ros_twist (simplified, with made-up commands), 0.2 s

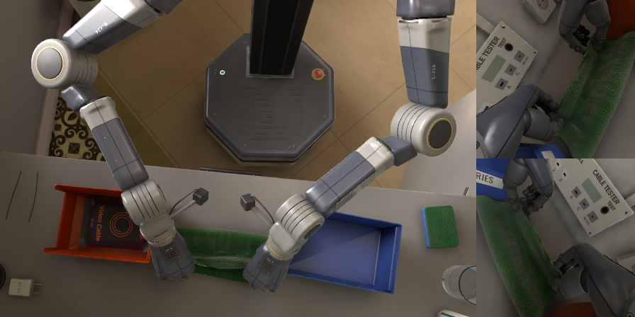R 601 -231 40, 7 -7 -100, 89 45 3, 0, tips 17 41 123, 22 56 126, 4 54 124, -12 50 122, -28 52 109. L 616 -58 40, 8 7 -99, -82 57 -3, 2, tips 16 -39 123, 21 -57 125, 4 -55 125, -13 -51 122, -28 -52 109. Camera 562 -104 1067, -18 -1 -98, -2 100 0

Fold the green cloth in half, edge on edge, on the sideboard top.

right_twist: {linear: {x: 0.001, y: 0.004, z: -0.021}, angular: {x: 0.00, y: 0.06, z: -0.04}}
right_gripper: {position: 0.000}
right_thumb: {thumb_x: -0.003, thumb_y: -0.027, thumb_z: 0.010}
right_index: {index_x: -0.001, index_y: 0.026, index_z: 0.004}
right_middle: {middle_x: -0.001, middle_y: 0.018, middle_z: 0.003}
right_ring: {ring_x: 0.000, ring_y: 0.025, ring_z: 0.000}
right_little: {little_x: 0.000, little_y: 0.025, little_z: 0.005}
left_twist: {linear: {x: 0.009, y: -0.008, z: -0.024}, angular: {x: -0.04, y: 0.03, z: 0.04}}
left_gripper: {position: 0.000}
left_thumb: {thumb_x: -0.004, thumb_y: 0.025, thumb_z: 0.010}
left_index: {index_x: -0.003, index_y: -0.021, index_z: 0.006}
left_middle: {middle_x: 0.002, middle_y: -0.017, middle_z: 0.009}
left_ring: {ring_x: 0.000, ring_y: -0.020, ring_z: 0.000}
left_little: {little_x: -0.005, little_y: -0.025, little_z: 0.005}
